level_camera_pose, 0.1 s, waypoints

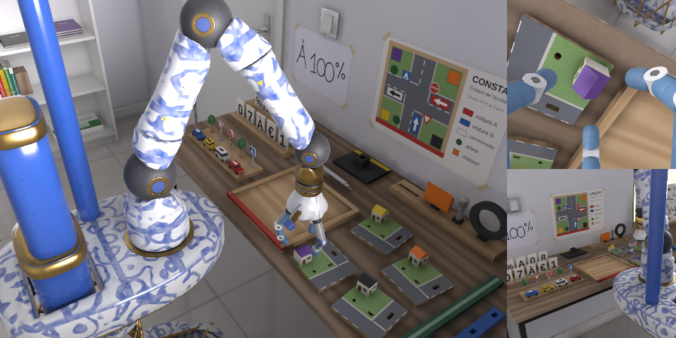R 123 751 786, 0 100 0, -50 0 87, 70, tips 0 -43 147, 37 21 147, -37 21 147. Base. Camera 827, 0 57 82, 100 0 0
R531688446500600500450500587070t500500500i500500500m500500500 B500500500

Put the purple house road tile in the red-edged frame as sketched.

R531692446500600500450500587052t500511500i490495500m510495500 B501500500
